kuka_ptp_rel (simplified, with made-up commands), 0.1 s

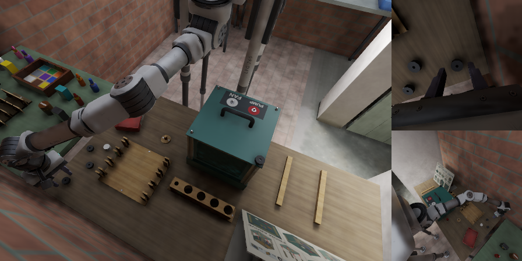R joints 3 90 115 51 74 71 -131, 838 -298 41, 0 0 -100, 98 -18 -1, 45. Torso joints 670. Base. Camera 842 236 748, -50 -22 -84, -44 90 3

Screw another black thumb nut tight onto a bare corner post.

PTP_REL {A1 0.10, A2 -0.59, A3 0.19, A4 -0.37, A5 0.19, A6 -0.45, A7 0.17}
